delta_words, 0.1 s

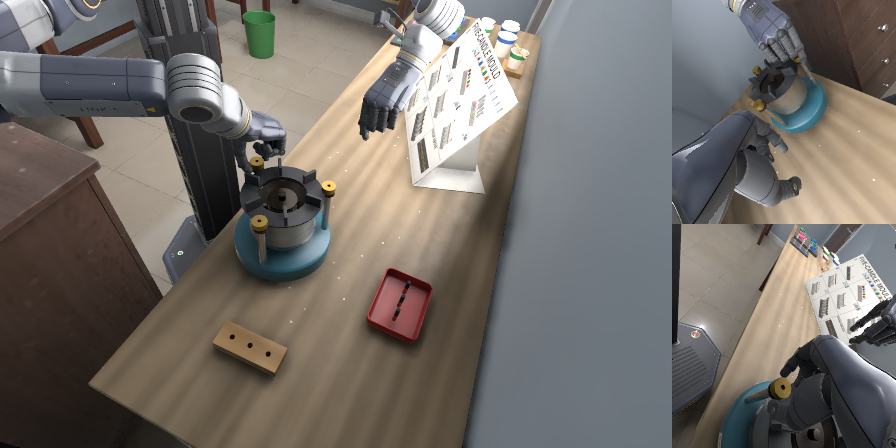R -105 481 537, 0 100 0, 56 0 83, 19, tips 15 23 124, 15 71 125, 7 43 74, -10 40 66, -21 39 59. L 124 458 637, 0 100 0, 66 0 75, 21, tips 15 -22 125, 15 -72 125, 7 -43 74, -10 -40 66, -21 -39 60. Base. Camera 649, 8 77 63, 100 -10 0

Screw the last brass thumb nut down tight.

R right 0 tipaway 0 close 5t500504500i500495500m500500500r500500500l500500500 L right 0t500500500i500500500m500500500r500500500l500500500 B500500500
